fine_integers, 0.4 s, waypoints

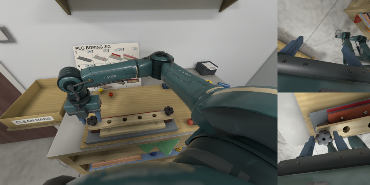R 424 -40 106, 0 0 -100, -44 -90 0, 52. L 271 513 289, 0 0 -100, 0 -100 0, 110. Base. Head -36 42. Camera 97 -49 496, 60 -44 -67, -59 -81 0
42425,-3968,10595,30583,-7062,19,5214,27105,51347,28888,-31414,-2,3,11000,0,0,0,-6262,7315

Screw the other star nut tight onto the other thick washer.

42399,-3948,10594,30588,7100,31,5213,27106,51360,28880,-31416,-2,1,11000,-17,-10,-1,-6253,7312
